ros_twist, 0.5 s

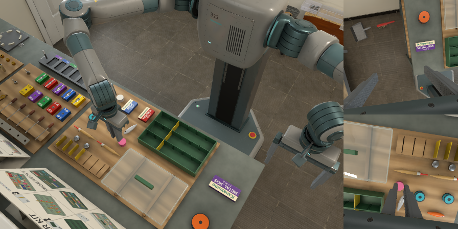R 629 -165 86, -1 0 -100, 1 -100 0, 17. L 494 422 259, 0 0 -100, 0 -100 0, 128. Base. Camera 975 352 1053, -46 -34 -82, -57 82 -1

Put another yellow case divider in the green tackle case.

right_twist: {linear: {x: 0.180, y: -0.132, z: -0.026}, angular: {x: 0.00, y: 0.00, z: 0.00}}
right_gripper: {position: 0.017}
left_twist: {linear: {x: 0.000, y: 0.000, z: 0.000}, angular: {x: 0.00, y: 0.00, z: 0.00}}
left_gripper: {position: 0.128}
cmd_vel: {linear: {x: 0.000, y: 0.000}, angular: {z: 0.000}}
